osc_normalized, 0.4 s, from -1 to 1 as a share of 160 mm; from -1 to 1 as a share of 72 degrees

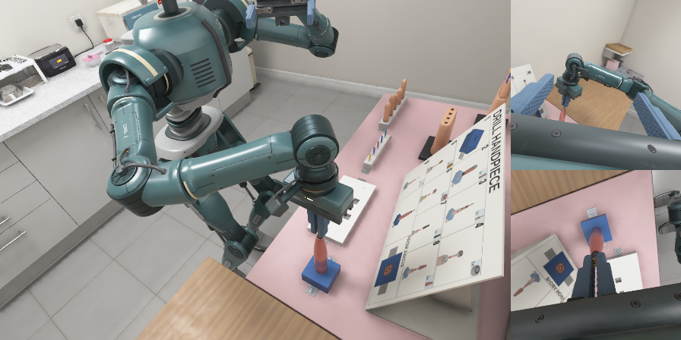R 534 -321 982, 2 -1 -100, -97 22 -2, 5. L 370 -68 1273, 34 -94 -7, -94 -35 6, 110. Base. Camera 661 -654 1471, -44 60 -67, 87 46 -16

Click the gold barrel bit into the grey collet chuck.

[0.000, 0.005, 0.085, 0.000, 0.000, 0.000, 1.00, 0.000, 0.000, 0.000, 0.000, 0.000, 0.000, -1.00, 0.000, 0.000, 0.000]
